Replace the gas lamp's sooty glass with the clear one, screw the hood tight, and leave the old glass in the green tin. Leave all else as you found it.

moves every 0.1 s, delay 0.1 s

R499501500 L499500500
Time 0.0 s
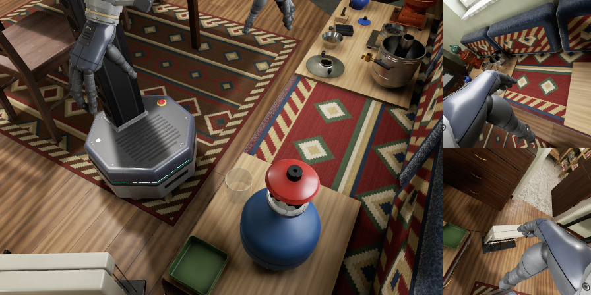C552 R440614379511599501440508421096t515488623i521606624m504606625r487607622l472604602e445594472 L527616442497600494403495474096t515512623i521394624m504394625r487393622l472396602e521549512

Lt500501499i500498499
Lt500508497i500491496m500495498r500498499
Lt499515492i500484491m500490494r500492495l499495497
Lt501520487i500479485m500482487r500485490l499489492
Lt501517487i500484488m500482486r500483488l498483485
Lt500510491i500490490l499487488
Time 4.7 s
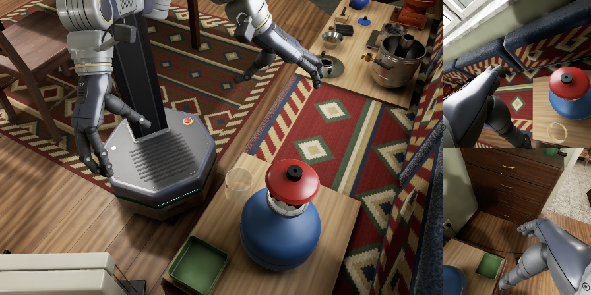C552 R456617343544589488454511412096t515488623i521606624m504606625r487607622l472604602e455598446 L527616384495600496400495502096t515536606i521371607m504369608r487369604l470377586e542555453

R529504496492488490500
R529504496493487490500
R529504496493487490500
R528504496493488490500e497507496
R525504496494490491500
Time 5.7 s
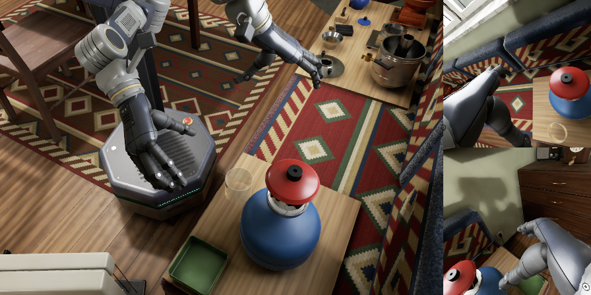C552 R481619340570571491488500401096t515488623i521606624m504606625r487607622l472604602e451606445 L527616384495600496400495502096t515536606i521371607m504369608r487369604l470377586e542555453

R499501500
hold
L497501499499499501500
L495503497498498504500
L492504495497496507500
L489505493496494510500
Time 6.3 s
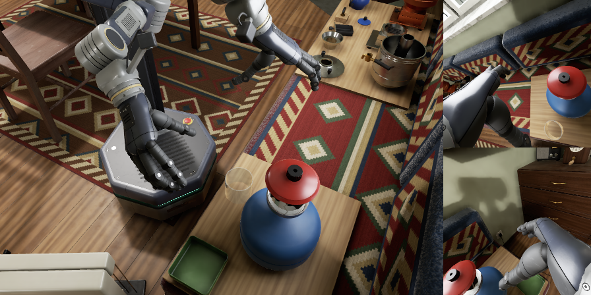C552 R481619340570571491488500401096t515488623i521606624m504606625r487607622l472604602e451606445 L526617383491599494400491500096t515536606i521371607m504369608r487369604l470377586e542556453

L485506489494492513500e501507499
L483506487493490517500e501508499
L480505484493488520500e501510499
L479503481492486522500e501513499
L477500479491483525500e501518498
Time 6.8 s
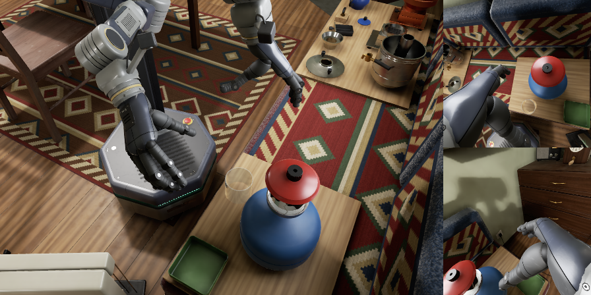C552 R481619340570571491488500401096t515488623i521606624m504606625r487607622l472604602e451606445 L516619375464591478409461485096t515536606i521371607m504369608r487369604l470377586e543561452

L477497476491480529500e501521498
L478493473492478533500e501521499
L480489470492475536500e500520499
L485483467493472539500e499524499
L492477464495469542500e498525500
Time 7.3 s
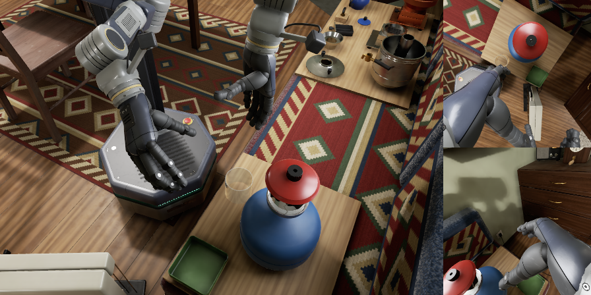C552 R481619340570571491488500401096t515488623i521606624m504606625r487607622l472604602e451606445 L504614358436553444460415465096t515536606i521371607m504369608r487369604l470377586e544572452

L501474463497467546500e497526501
L514473464499465550500e496529501
L529473465501464554500e494532502
L545477468502463557500e492534501
L540492476503469552500
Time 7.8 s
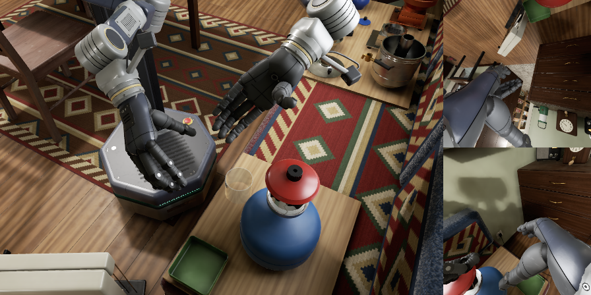C552 R481619340570571491488500401096t515488623i521606624m504606625r487607622l472604602e451606445 L513597336465500406565428475096t515536606i521371607m504369608r487369604l470377586e542587453

L521508487503478543500
L507518493503484537500e481543505
L507523497503484535500e477545506
L512529500504483536500e474543508
L518534504505483537500e472540510
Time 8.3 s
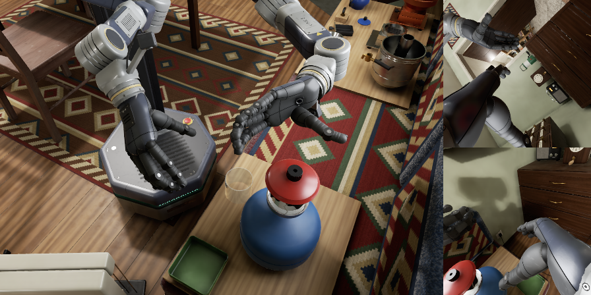C552 R481619340570571491488500401096t515488623i521606624m504606625r487607622l472604602e451606445 L526604330508497400600499508096t515536606i521371607m504369608r487369604l470377586e533610456

L521542508506483539500e470538512
L517537509505484540500e469534511
L495494500495493540500
L474447490483502541500
L468428489479506541500
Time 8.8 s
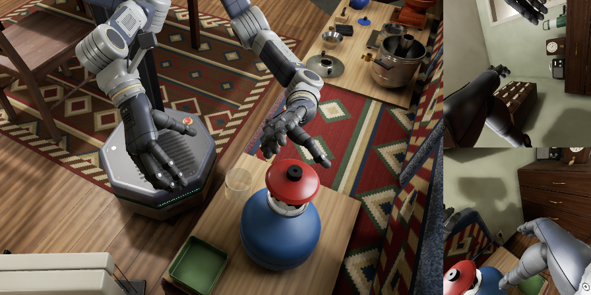C552 R481619340570571491488500401096t515488623i521606624m504606625r487607622l472604602e451606445 L532612331524513404569567526096t515536606i521371607m504369608r487369604l470377586e517629461

L474448487487499523500
L482480481501486497500
L487498480509478481500
L491501485512476476500
L495498492513475475500
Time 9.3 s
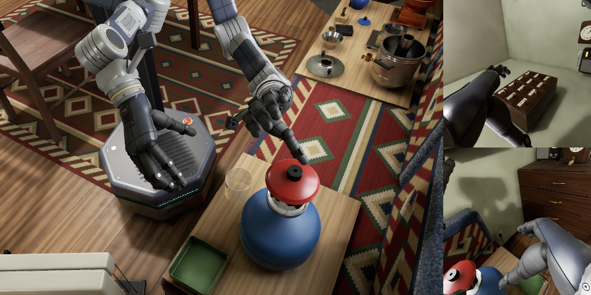C552 R481619340570571491488500401096t515488623i521606624m504606625r487607622l472604602e451606445 L523596322541509409556576533096t515536606i521371607m504369608r487369604l470377586e505630452

L499496499513474476500
L505501504514474480500
L510507510515475484500
L512509515516476486500e487499494
L512509521517476488500e486499494
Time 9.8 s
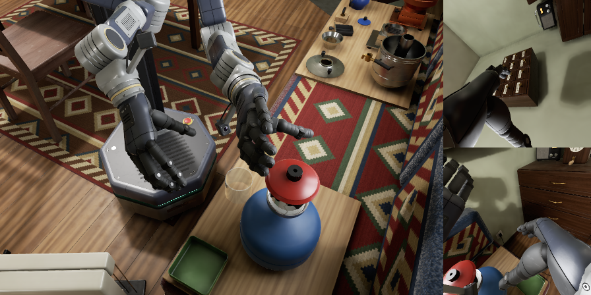C552 R481619340570571491488500401096t515488623i521606624m504606625r487607622l472604602e451606445 L527597325580507441553539576096t515536606i521371607m504369608r487369604l470377586e495631448

L512515525518476492500e485500495
L512524527519477496500e486500496
L512529530520478499500e487499496
L523530528516480509500
L535530521510483523500
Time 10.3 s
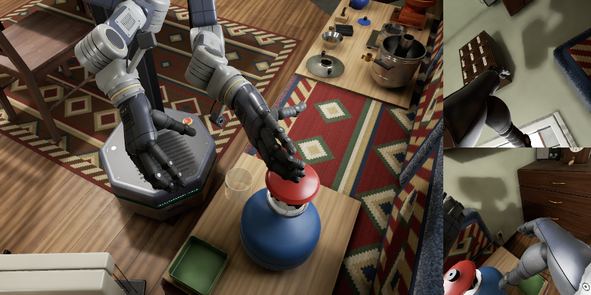C552 R481619340570571491488500401096t515488623i521606624m504606625r487607622l472604602e451606445 L535609341598512482517503598096t515536606i521371607m504369608r487369604l470377586e488632447

L537529516505486531500
L527526513503489533500e511483482
L517523511503492532500e513483483
L509518510502494530500e512483484
L501513508501496529500e511483486
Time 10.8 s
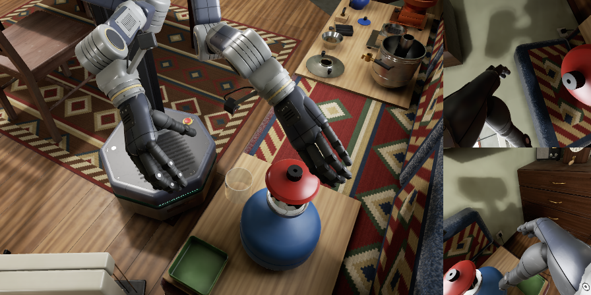C552 R481619340570571491488500401096t515488623i521606624m504606625r487607622l472604602e451606445 L550625349577564506496496600096t515536606i521371607m504369608r487369604l470377586e491625439

L496509505501498527500e510483487
L492505503500500525500e510484488
L489501502499501523500e509485490
L489496502498502521500e509485491
L488494502498503519500e509486492
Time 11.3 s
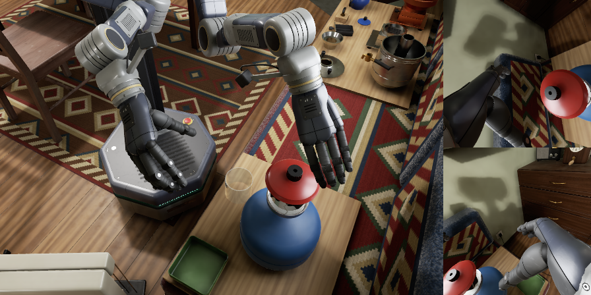C552 R481619340570571491488500401096t515488623i521606624m504606625r487607622l472604602e451606445 L546629351538592507497493600096t515536606i521371607m504369608r487369604l470377586e496618433

L488492501498503517500e508487493
L489491501498503515500e508487493
L489491501498503513500e507489494
L490491500498503511500
L492492501498503509500
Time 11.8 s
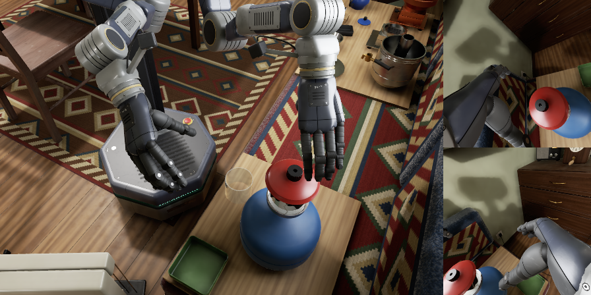C552 R481619340570571491488500401096t515488623i521606624m504606625r487607622l472604602e451606446 L539625351510599502505497600096t515536606i521371607m504369608r487369604l470377586e499612431

L494493501498503507500
L495495501499502505500
L496497501500501503500
hold
hold
